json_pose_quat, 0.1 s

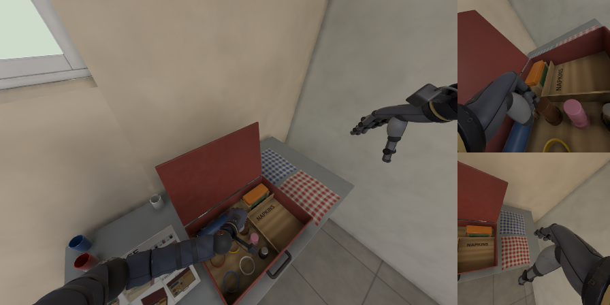R 449 -414 564, 0 0 -100, 100 0 0, 96, tips 15 -12 123, 21 106 124, 4 106 125, -13 107 122, -28 104 102. L 447 -90 116, 25 -23 -94, -85 41 -33, 0, tips 21 -44 80, 17 -47 124, 6 -43 74, -10 -40 66, -22 -39 60. Base. Head -3 42. Camera 134 -4 828, 75 -4 -67, -5 -100 0
{"right": {"position": [0.449, -0.414, 0.564], "rotation": [0.001, 0.707, 0.707, 0.000], "gripper": 0.096, "thumb": [0.015, -0.012, 0.123], "index": [0.021, 0.106, 0.124], "middle": [0.004, 0.106, 0.125], "ring": [-0.013, 0.107, 0.122], "little": [-0.028, 0.104, 0.102]}, "left": {"position": [0.447, -0.090, 0.116], "rotation": [0.047, -0.515, 0.839, -0.167], "gripper": 0.000, "thumb": [0.021, -0.044, 0.080], "index": [0.017, -0.047, 0.124], "middle": [0.006, -0.043, 0.074], "ring": [-0.010, -0.040, 0.066], "little": [-0.022, -0.039, 0.060]}, "base": [0.000, 0.000, 0.000], "head": [-0.048, 0.729]}

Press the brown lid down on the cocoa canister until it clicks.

{"left": {"position": [0.447, -0.090, 0.110], "index": [0.017, -0.048, 0.125]}}
